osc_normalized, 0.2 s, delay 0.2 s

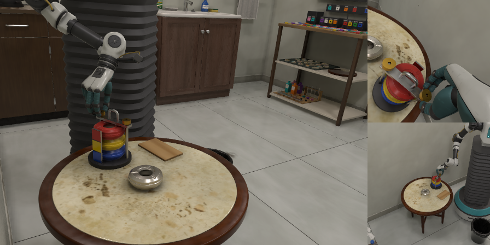R 138 -475 656, 0 0 -100, -19 -98 0, 27, tips 15 26 125, 23 68 125, 6 68 125, -10 41 60, -21 40 55. Base. Camera 582 -1371 1030, -17 91 -38, 98 21 6

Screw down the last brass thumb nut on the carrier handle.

[0.000, 0.003, -0.003, -0.002, -0.010, 0.467, 0.43, 0.000, 0.000, 0.000, 0.000, 0.000, 0.000, 0.000, 0.000, 0.000, 0.000, 0.000, 0.000, -0.001, 0.002, 0.007, 0.000, 0.000, 0.000]
